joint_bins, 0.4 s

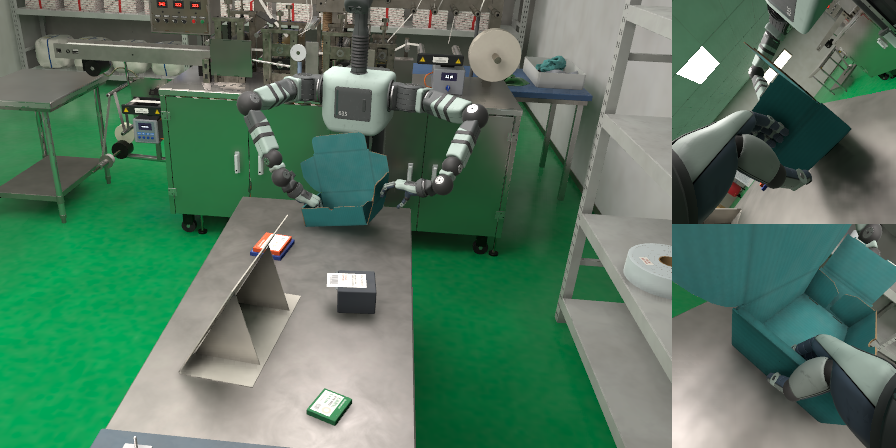R joints 92 28 40 95 7 -28 -100, 374 -69 821, -32 7 -95, 2 100 7, 4, tips 17 32 103, 18 48 103, 4 48 102, -10 48 100. L joints 95 63 49 90 9 -65 -131, 410 225 937, -7 -54 -84, 11 83 -54, 55, tips 12 -5 105, 18 -73 106, 3 -73 106, -11 -73 102. Torso joints 786. Base. Camera 2410 544 1814, -87 -23 -44, -27 96 3

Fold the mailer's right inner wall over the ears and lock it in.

132 121 127 128 137 132 137 2 128 128 128 128 128 128 128 128 128 128 128 128 150 120 126 165 141 170 140 177 128 128 128 128 128 128 128 128 128 128 128 128 128 128 128 128
